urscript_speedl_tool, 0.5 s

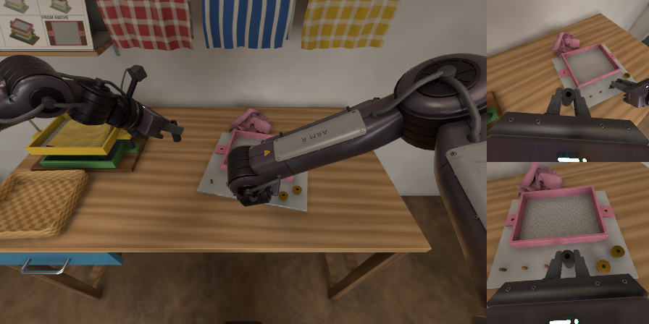R 55 520 410, 15 71 69, 98 0 -21, 21. L -183 358 456, 45 71 55, 77 0 -64, 21. Base. Head 0 47. Camera 593, 0 73 68, 100 0 0

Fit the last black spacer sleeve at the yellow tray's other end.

speedl(in_tool([0.011, 0.001, -0.010, 0.00, 0.00, 0.00]), a=5) # right
rq_move(255) # right
speedl(in_tool([0.000, 0.000, 0.000, 0.00, 0.00, 0.00]), a=5) # left
rq_move(255) # left
set_base([0.000, 0.000, 0.000])
set_head([0.00, 0.00])
